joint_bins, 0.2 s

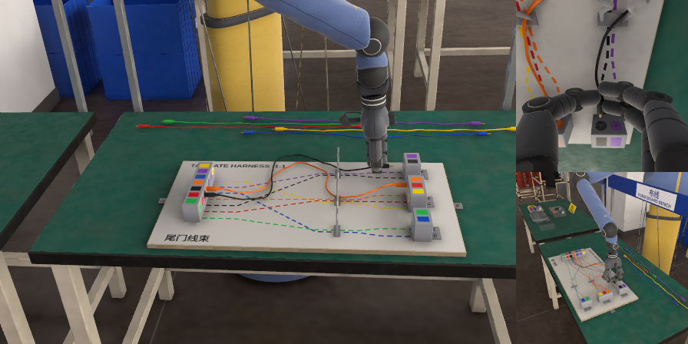R joints 75 40 -110 88 -55 -11 4, 773 -269 46, 6 6 -100, -66 75 0, 0, tips 0 -14 159, 15 4 160, -15 11 161. Torso joints 941. Base. Camera 1668 -1315 882, -69 51 -52, 62 78 -6

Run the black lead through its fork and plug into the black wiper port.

128 124 128 123 123 130 129 0 128 130 127 128 127 128 128 127 127 128 128 128 128
